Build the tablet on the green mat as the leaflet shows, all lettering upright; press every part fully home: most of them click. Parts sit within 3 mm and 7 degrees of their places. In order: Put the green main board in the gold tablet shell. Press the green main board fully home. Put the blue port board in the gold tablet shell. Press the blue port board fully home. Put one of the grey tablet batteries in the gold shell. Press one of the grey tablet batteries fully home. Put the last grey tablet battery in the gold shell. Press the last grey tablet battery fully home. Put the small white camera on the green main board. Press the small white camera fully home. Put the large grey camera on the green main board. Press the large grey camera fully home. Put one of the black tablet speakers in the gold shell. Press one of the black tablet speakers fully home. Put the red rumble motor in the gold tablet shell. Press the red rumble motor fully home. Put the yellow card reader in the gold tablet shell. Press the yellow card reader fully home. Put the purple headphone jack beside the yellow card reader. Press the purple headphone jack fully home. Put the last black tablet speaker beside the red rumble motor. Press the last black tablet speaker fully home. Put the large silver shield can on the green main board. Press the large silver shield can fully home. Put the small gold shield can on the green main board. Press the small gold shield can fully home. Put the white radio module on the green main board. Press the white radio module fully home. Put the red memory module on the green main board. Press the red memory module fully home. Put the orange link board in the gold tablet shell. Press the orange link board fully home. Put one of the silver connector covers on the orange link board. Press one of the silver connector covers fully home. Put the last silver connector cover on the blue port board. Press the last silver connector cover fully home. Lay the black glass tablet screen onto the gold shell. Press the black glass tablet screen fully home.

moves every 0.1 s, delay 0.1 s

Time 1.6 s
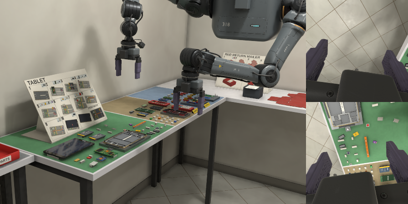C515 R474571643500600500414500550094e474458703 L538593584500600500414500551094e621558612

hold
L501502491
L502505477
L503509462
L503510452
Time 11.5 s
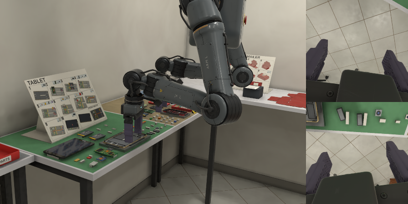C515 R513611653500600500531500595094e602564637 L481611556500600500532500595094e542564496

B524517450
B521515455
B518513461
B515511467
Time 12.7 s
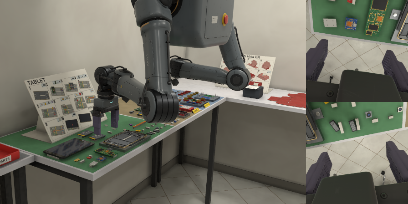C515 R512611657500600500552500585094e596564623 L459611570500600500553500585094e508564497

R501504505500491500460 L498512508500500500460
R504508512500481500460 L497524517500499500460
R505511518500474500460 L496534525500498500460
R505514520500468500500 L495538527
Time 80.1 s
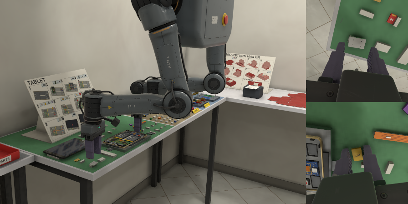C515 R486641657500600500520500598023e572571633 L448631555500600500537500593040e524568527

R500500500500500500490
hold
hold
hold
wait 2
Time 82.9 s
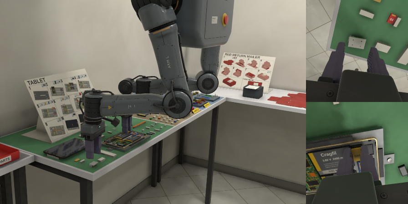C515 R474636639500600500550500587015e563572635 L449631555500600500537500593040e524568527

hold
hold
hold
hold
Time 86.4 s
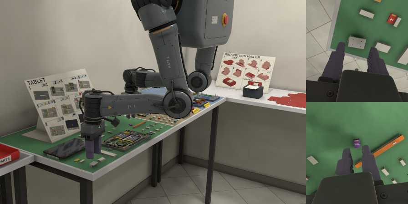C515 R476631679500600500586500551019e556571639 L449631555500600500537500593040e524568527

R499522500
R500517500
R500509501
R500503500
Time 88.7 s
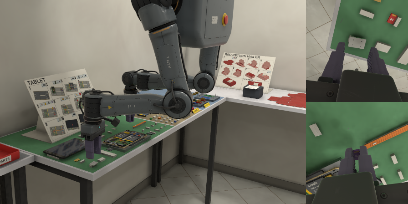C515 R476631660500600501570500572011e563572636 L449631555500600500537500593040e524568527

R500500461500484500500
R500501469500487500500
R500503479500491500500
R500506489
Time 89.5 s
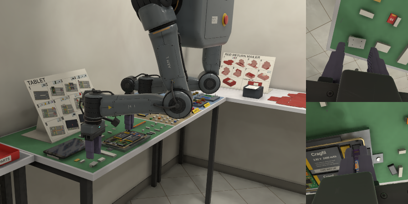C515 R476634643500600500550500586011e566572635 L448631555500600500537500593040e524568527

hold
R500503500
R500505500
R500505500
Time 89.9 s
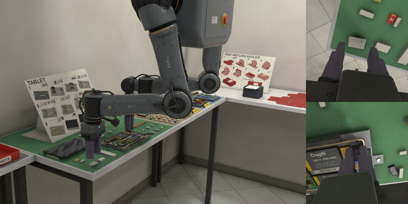C515 R476635643500600500551500586011e566572635 L449631555500600500537500593040e524568527

R500504501500500499505
R500503501
R500501500
hold
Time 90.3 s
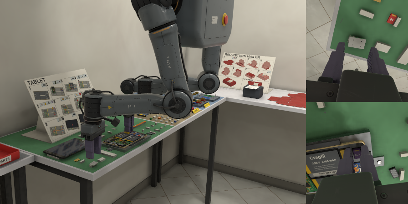C515 R476636643501600500551500586016e565572635 L448631555500600500537500593040e524568527

hold
R500500500
R500499500500500500484
hold
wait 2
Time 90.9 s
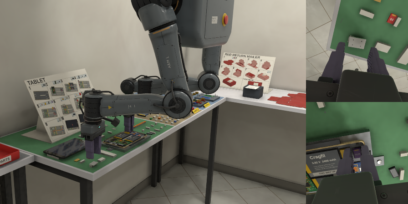C515 R476636643501600500551500586016e565572635 L449631555500600500537500593040e524568527

hold
hold
hold
R501502500
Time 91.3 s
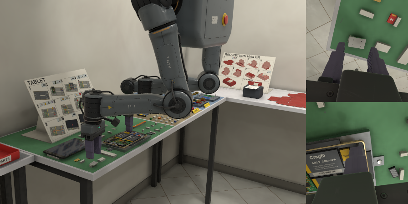C515 R476636643501600500551500586000e565572635 L449631555500600500537500593040e524568527

R501504500
R501504499
hold
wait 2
R503493500500498500537
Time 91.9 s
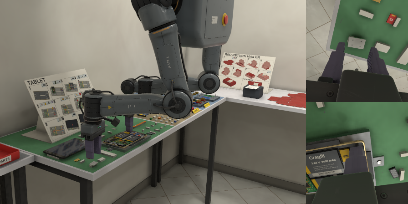C515 R476637643500600500551500586000e565572635 L448631555500600500537500593040e524568527

R505485500500493500500
R508486501500480500500
R511494502500468500500
R515499502500463500500
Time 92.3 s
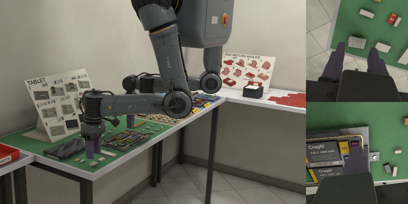C515 R479632643500600500531500595013e570571635 L448631555500600500537500593040e524568527

R516499502500463500500
R517499502500463500500
R516499501499463500500
R516500501499463499500
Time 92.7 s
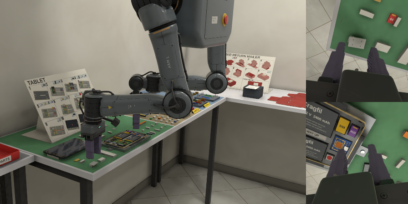C515 R485632644500600501481500598037e575571634 L448631555500600500537500593040e524568527

R516500501500463499500
R517499502500463500500
R517499503500463500500
R516500502500463500500
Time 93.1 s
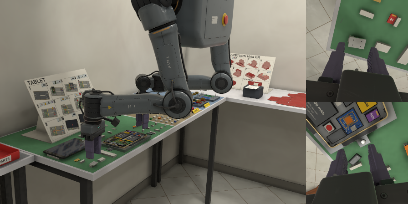C515 R492631645501600500431500572037e580570631 L448631555500600500537500593040e524568527

R515499502500464500500
R513500501500471500500
R509500500500480500500
R504500500500489499500
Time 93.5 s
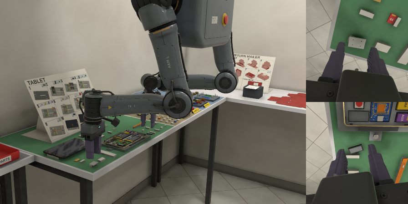C515 R500631645500600501403500525037e585569628 L449631555500600500537500593040e524568527

hold
hold
hold
R501512500499500501500
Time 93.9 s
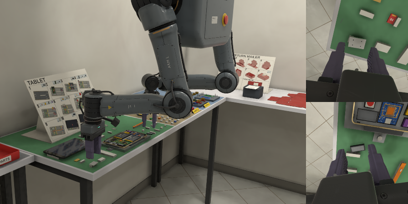C515 R500631645501600501402501519037e585569628 L448631555500600500537500593040e524568527

R501523500
R501523501
R500517501
R500509500
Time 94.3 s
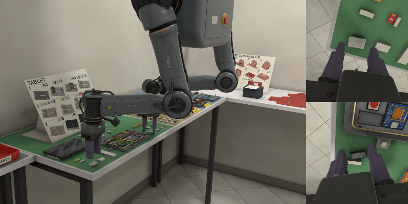C515 R500639646500600500402500519037e586569634 L449631555500600500537500593040e524568527

hold
hold
R500500500500500500490
hold
hold
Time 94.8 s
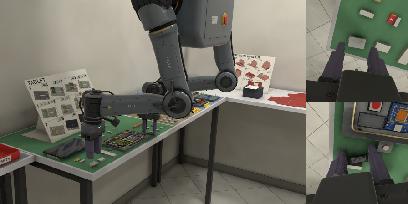C515 R500641646500600500402500518037e586569636 L449631555500600500537500593040e524568527

hold
R500499500
R500493500
R499485499500501500500
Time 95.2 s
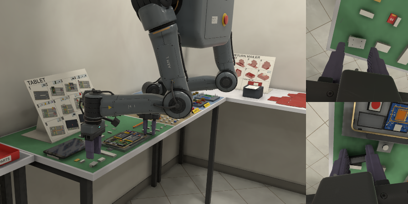C515 R500640646500600500402500519029e586569635 L448631555500600500537500593040e524568527

R496480495500503500500
R493479490500506500500
R489486485500511500500
R486494481500514500500
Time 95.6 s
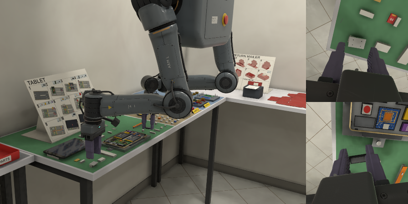C515 R497632641500600500404500528029e584569629 L449631555500600500537500593040e524568527

R484498479500515500500
R484499479500515500500
R488501484500512500500
R493503490500508500500
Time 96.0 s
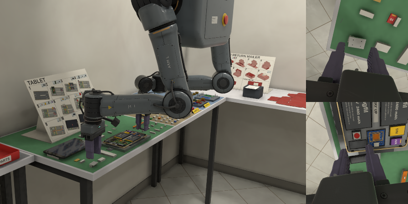C515 R491631634500600500411500546029e581570632 L448631555500600500537500593040e524568527

R497507495500504500500
R498508498
R499505500
R500502500
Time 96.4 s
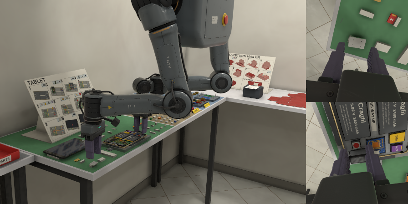C515 R490634632500600500414500551029e579570635 L448631555500600500537500593040e524568527

hold
hold
R500503500
R500505500
R500505500
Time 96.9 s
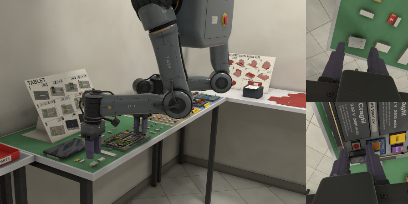C515 R490635632500600500414500551029e579570635 L449631555500600500537500593040e524568527

R500505500500500500504
hold
hold
hold
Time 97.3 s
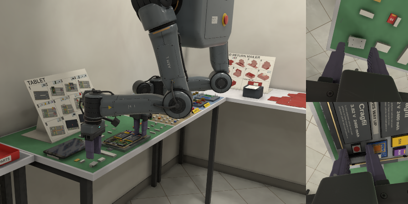C515 R490637632500600500414500551029e578570636 L449631555500600500537500593040e524568527

hold
hold
hold
R502499503
R504499506500500500467
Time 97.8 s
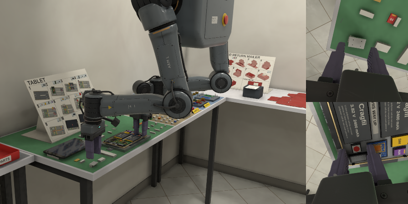C515 R490637632500600500414500551033e578570636 L449631555500600500537500593040e524568527

hold
R501500501
hold
hold
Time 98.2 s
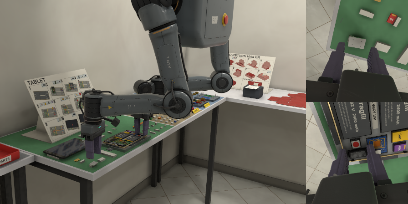C515 R491636633500600500414500551032e579570636 L448631555500600500537500593040e524568527

hold
hold
hold
hold
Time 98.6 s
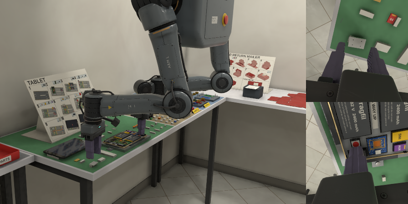C515 R491636633500600500414500551000e579570636 L449631555500600500537500593040e524568527

R501503500
R501505500
hold
hold
R501493503500501500521 L499510501
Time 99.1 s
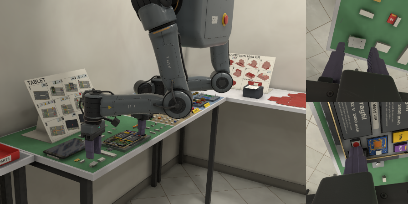C515 R491637633500600500414500551000e580570636 L448631555500600500537500593040e524568527

R501484506500503500500 L499519502
R502486510500509500500 L500519500
R505494515500515500500 L500515500501500500489
R507499519500518500500 L501509501
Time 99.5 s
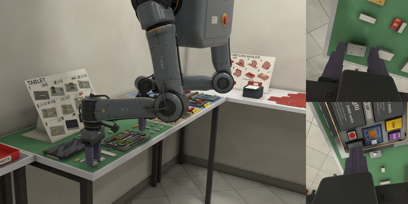C515 R492632637500600500419500559003e581570633 L448638555500600500537500593040e518568515

R507500520500518500500
R506499521500518500500
R507499521500518500500
R507500520500517500500
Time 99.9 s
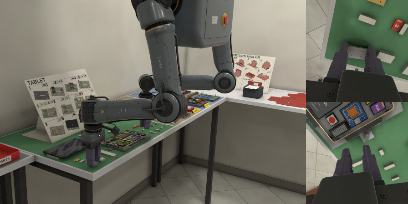C515 R495632646500600500439500579021e583569630 L448639556500600501537499593032e516568511

R507500520500517500500
R507500521501518500500
R507499521501518499500
R507499520500518499500
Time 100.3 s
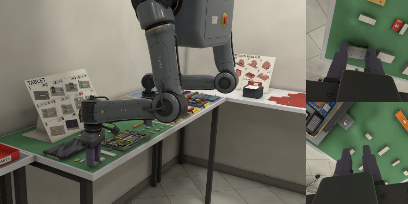C515 R498632655500600500462500593021e584569627 L448639556500600501537499593031e516568511

R506500520500517500500 L499498500
R507500520500517500500 L499491500
R507499521500518500500 L501484504
R506499521501518500500 L504483518500502500500
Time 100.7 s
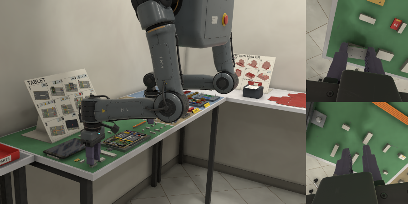C515 R502632664500600499488501599021e583569625 L448637556500600501537499593031e517568514

R506500521501518500500 L507485533499503500500
R507500521500517500500 L509491543499503500500
R507500520500517500500 L509496549500503500500
R507500520500518500500 L509499550500504500500
